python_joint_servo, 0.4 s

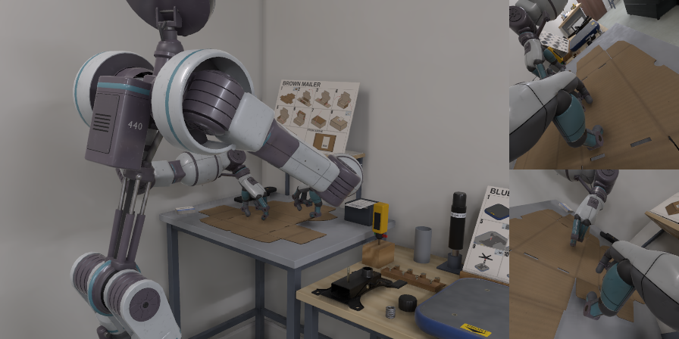R joints 73 7 -63 52 91 -56 -59, 807 157 46, 3 16 -99, 11 98 17, 31, tips 24 22 137, 24 94 139, 8 54 93. L joints 47 38 -24 74 80 -81 -81, 714 341 14, 10 -1 -100, -9 100 -2, 38, tips 22 -18 143, 22 -99 145, 8 -55 93. Torso joints 529. Base. Camera -732 -1121 637, 69 70 -21, 71 -70 0
right.servo_j([1.278, 0.130, -1.103, 0.900, 1.582, -0.975, -1.036])
right.gripper.move(0.031)
right.move_thumb(0.024, 0.022, 0.137)
right.move_index(0.024, 0.094, 0.139)
right.move_middle(0.008, 0.054, 0.093)
left.servo_j([0.816, 0.664, -0.415, 1.290, 1.396, -1.412, -1.406])
left.gripper.move(0.038)
left.move_thumb(0.022, -0.018, 0.143)
left.move_index(0.022, -0.099, 0.145)
left.move_middle(0.008, -0.055, 0.093)
torso.move(0.529)
base.move(0.000, 0.000, 0.000)

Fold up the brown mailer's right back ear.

right.servo_j([1.256, 0.112, -1.080, 0.836, 1.592, -0.970, -1.110])
right.move_thumb(0.024, 0.023, 0.136)
left.servo_j([0.817, 0.653, -0.426, 1.265, 1.380, -1.401, -1.416])
left.gripper.move(0.045)
left.move_thumb(0.023, -0.015, 0.144)
left.move_index(0.021, -0.106, 0.148)
torso.move(0.528)
